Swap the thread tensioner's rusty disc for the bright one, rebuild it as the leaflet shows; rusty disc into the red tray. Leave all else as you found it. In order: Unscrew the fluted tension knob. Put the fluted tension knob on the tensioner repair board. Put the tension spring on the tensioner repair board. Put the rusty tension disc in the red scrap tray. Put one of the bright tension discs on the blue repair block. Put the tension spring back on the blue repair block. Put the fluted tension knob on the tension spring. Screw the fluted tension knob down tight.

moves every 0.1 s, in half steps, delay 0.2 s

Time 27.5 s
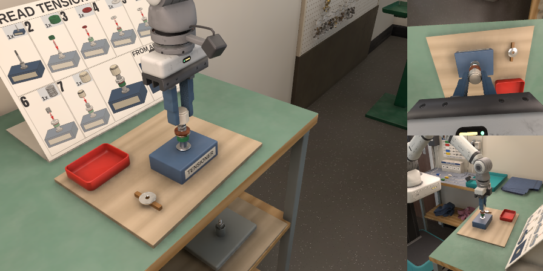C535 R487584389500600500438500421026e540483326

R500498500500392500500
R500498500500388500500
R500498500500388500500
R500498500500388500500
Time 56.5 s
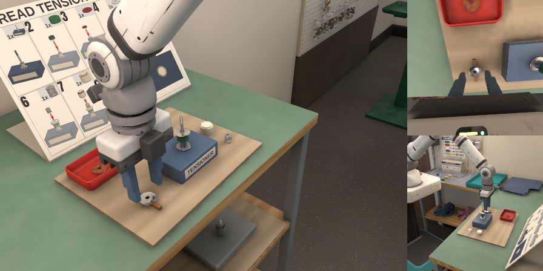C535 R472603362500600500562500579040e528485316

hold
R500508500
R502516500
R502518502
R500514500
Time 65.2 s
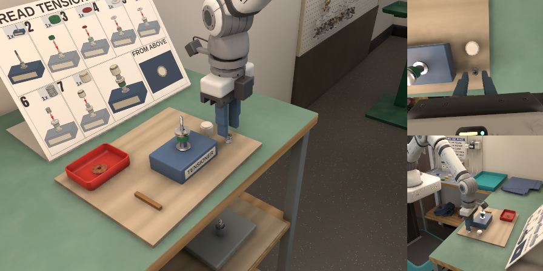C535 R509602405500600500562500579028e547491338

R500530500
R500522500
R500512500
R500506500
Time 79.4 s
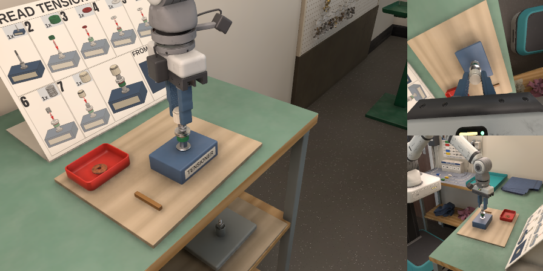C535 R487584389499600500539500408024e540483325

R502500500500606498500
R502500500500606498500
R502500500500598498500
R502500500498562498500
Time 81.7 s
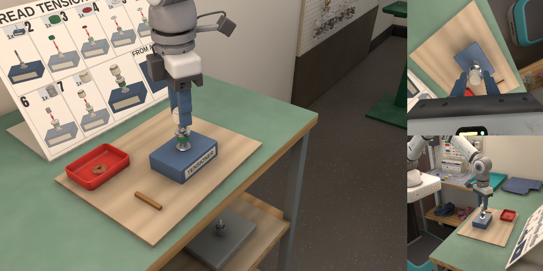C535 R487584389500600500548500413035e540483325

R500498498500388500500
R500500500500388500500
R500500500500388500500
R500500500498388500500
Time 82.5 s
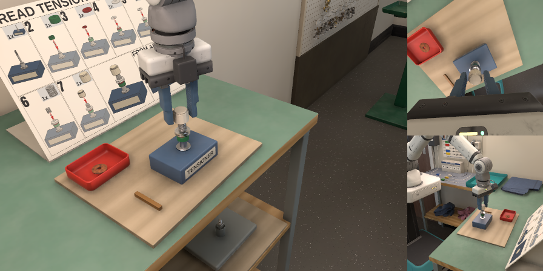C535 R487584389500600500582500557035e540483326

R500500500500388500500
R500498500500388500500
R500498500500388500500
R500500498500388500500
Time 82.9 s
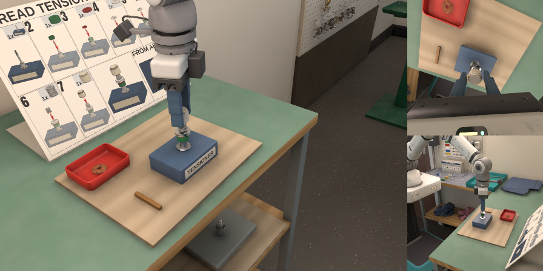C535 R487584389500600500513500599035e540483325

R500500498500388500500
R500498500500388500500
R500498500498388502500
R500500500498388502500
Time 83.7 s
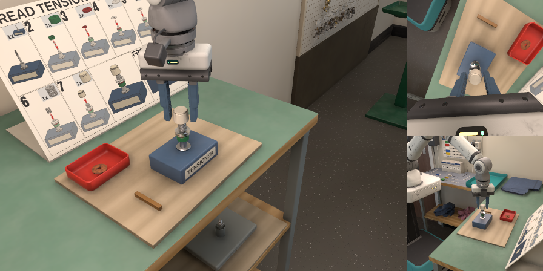C535 R487584389500600500400500503035e540483325

R500500500500476500500
hold
R500500500500500502493
hold
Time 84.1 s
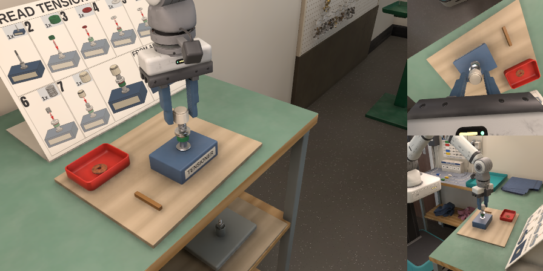C535 R487584389500600500411500454035e539483325

hold
hold
R500498500500500500493
hold
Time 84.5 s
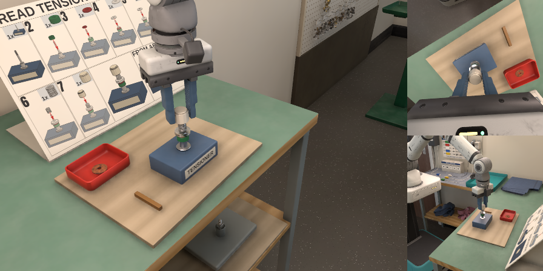C535 R487584389500600500411500454028e540483325

R500498500500508500500
R502498500500546498500
R500498500500588498493
R500498500500608500504
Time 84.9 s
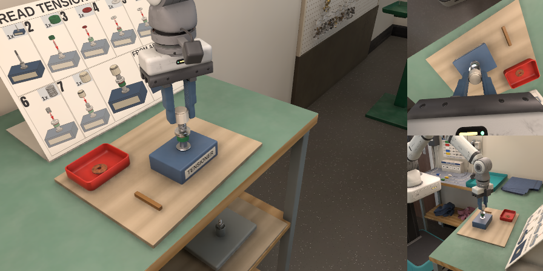C535 R487584389500600500408500460026e540483326

R500498500500612500500
R500498500500612498500
R500498500500612498500
R500498500500612498500
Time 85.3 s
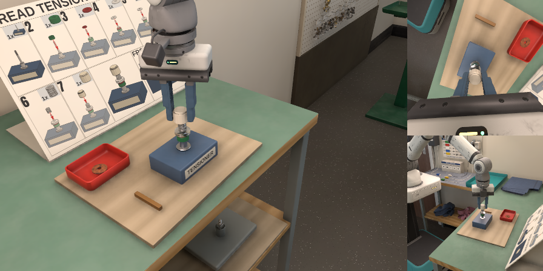C535 R487584389500600500404500528026e540483326

R500498500500612498500
R500498500500612498500
R500498500500612498500
R500498500500612500500
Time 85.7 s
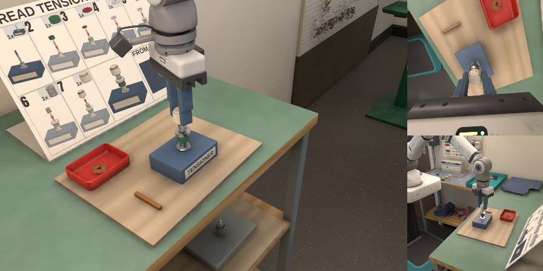C535 R487584389500600500456500590026e540483325

R500498500500612500500
R500498500500612500500
R500498500500612500500
R500498500500612498500
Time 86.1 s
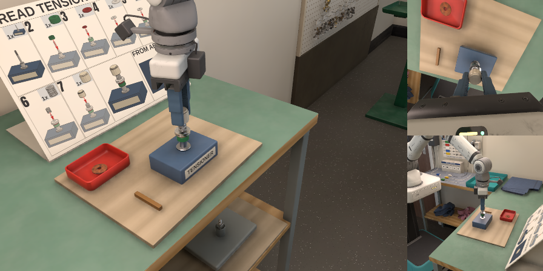C535 R487585389500600500537500593026e540483325

R500498500500612498500
R500498500500612500500
R500498500500612500500
R500498500500612500500
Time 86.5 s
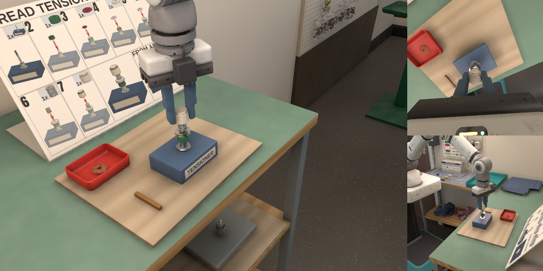C535 R487585389500600500597500525026e540483325

R500498500500612498500
R502498500500612498500
R502498500500612500500
R502498500500612498500
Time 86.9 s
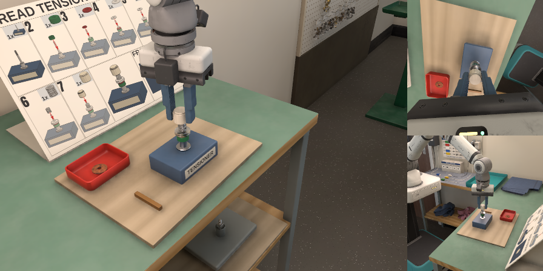C535 R487585389500600500583500445026e540483325

R502498500500612498500
R502498500500612498500
R502498500500612498500
R502498500500612498500
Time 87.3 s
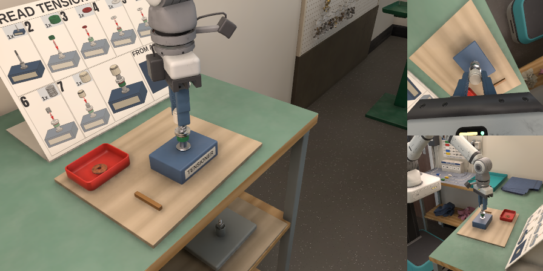C535 R487585389500600500525500403026e540483325

R502498500500604498500
R502498500500566500500
hold
hold
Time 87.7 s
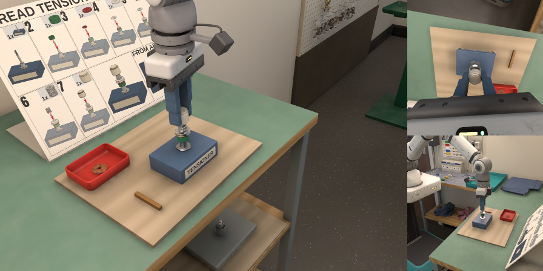C535 R487585389500600500447500415026e540483325

hold
R502498500500500500510
R502498500500500500509
hold
hold
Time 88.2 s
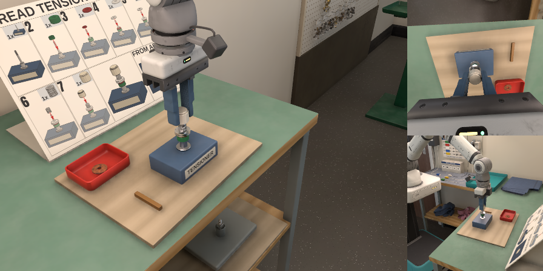C535 R487585389500600500438500422026e540483326

hold
hold
R500500498500474500500
R500500498500430500500
R498500500500400500500
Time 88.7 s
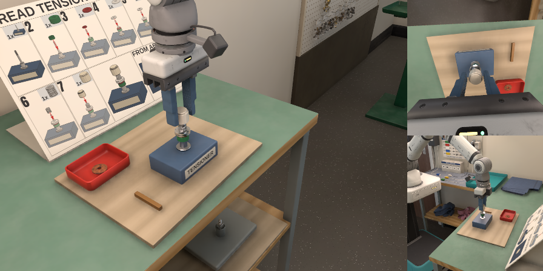C535 R487584389500600500438500421035e540483326

R500500500500390500500
R500500500500388500500
R500498500500388500500
R500498500500388500500
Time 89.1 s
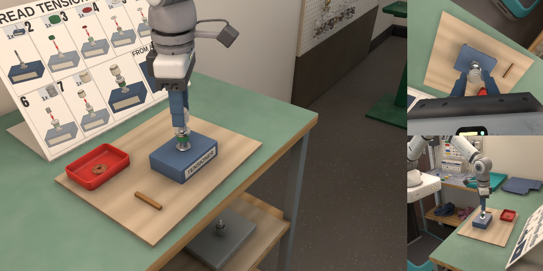C535 R487585389500600500498500400035e540483325

R500500498500388500500
R500500498498388500500
R500498500498388500500
R502500502500388500500
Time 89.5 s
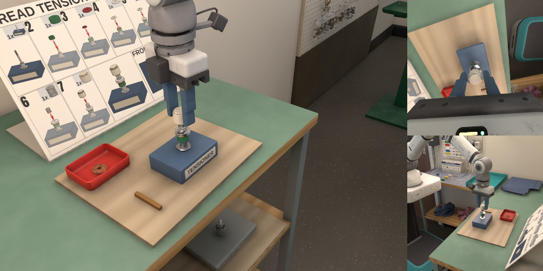C535 R487585389500600500573500432035e540483325

R502500500500388502500
R500500498500388500500
R500498500500388500500
R500498500500388500500
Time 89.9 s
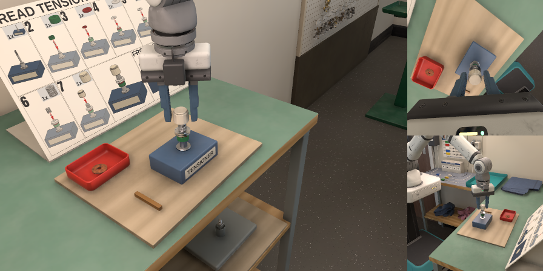C535 R487585389500600500600500509035e540483325

R500500500500388500500
R500500500500388500500
R500500500500388500500
R500498500500390500500
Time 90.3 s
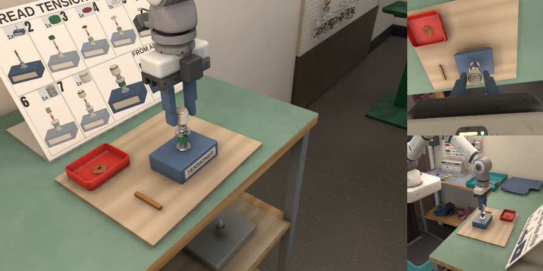C535 R487584389500600500560500580035e540483325

R500498500500390500500
R500500500500388500500
R500500500500388500500
R500500498500388500500
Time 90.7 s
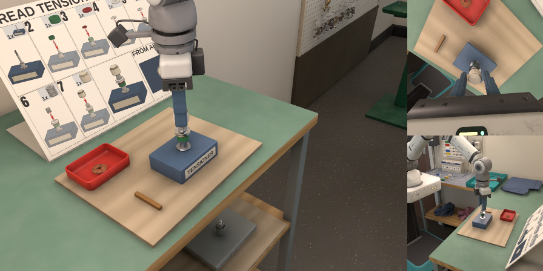C535 R487584389500600500472500596035e540483325

R500500498500388500500
R500500500500388500500
R500498500500388500500
R502498500500388500500
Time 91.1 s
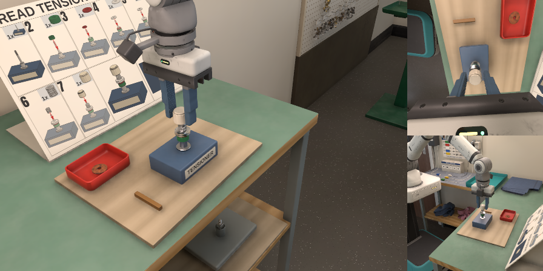C535 R487585389500600500415500553035e540483325

R502500500500388500500
R500500500500414500500
R500500500500458500500
hold
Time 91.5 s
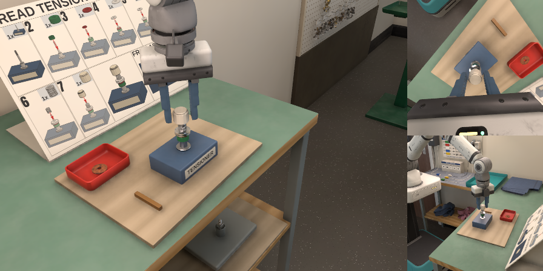C535 R487584389500600500404500472035e540483325

hold
R500500500500500500493
hold
hold
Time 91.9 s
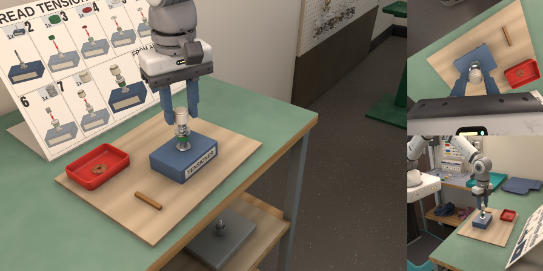C535 R487585389500600500411500455035e540483325

R500498500500500500493
hold
R500498500500500500493
R500498500500526500500
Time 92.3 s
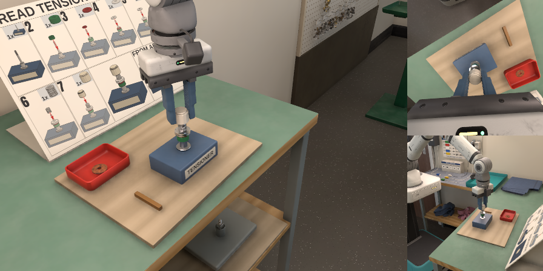C535 R487585389500600500411500454025e540483325

R500498500500570500500
R500498500500600500500
R500498500500610500500
R500498500500612500500
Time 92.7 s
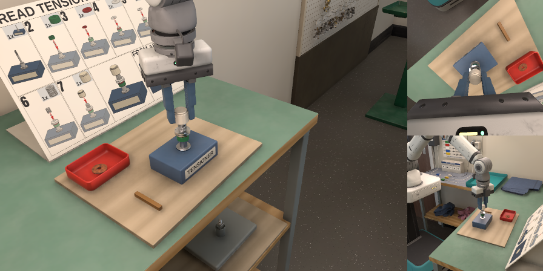C535 R487585389500600500401500486024e540483325

R500498500500612500500
R500498500500612500500
R500498500500612500500
R500498500500612498500
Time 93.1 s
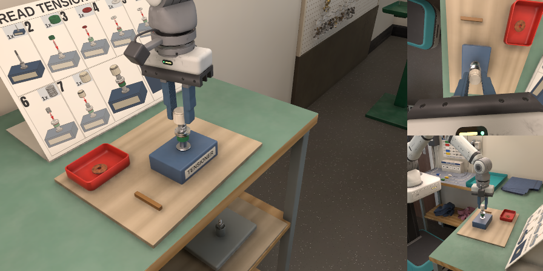C535 R487585389500600500417500556024e540483325

R500498500500612498500
R500498500500612500500
R500498500500612500500
R500498500500612498500
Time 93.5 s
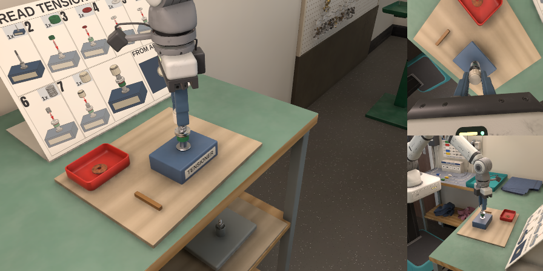C535 R487585389500600500486500599024e540483325

R500498500500612498500
R500498500500612500500
R500498500500612500500
R500498500500612498500
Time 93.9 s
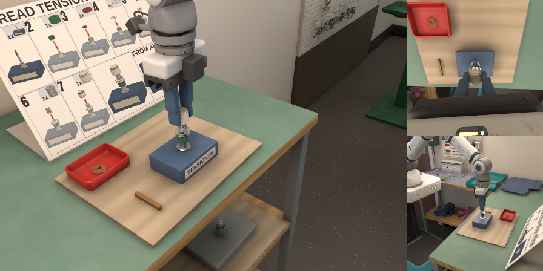C535 R487585389500600500564500577024e540483326

R500498500500612498500
R500498500500612498500
R500498500500612498500
R500498500500612498500
